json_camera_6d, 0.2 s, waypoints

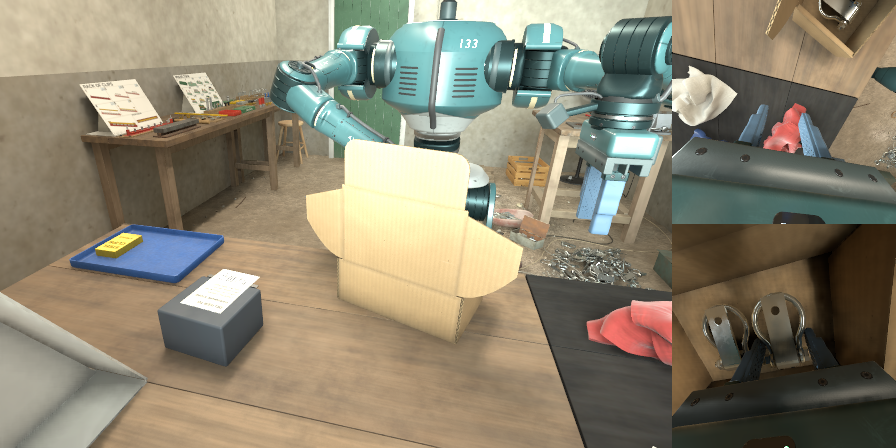R 120 108 784, -6 95 31, -83 -22 52, 55. L 346 -9 533, 0 92 39, 24 -38 89, 44. Base. Camera 442, 1 -91 -40
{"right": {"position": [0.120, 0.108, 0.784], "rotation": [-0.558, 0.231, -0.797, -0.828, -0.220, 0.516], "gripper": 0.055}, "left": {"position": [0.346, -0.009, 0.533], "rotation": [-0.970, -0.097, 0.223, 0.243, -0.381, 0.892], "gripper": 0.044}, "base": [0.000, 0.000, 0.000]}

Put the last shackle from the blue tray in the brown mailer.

{"right": {"position": [0.119, 0.119, 0.789], "rotation": [-0.557, 0.227, -0.799, -0.828, -0.218, 0.516], "gripper": 0.068}, "left": {"position": [0.345, -0.008, 0.534], "rotation": [-0.970, -0.103, 0.220, 0.243, -0.383, 0.891], "gripper": 0.044}, "base": [0.000, 0.000, 0.000]}
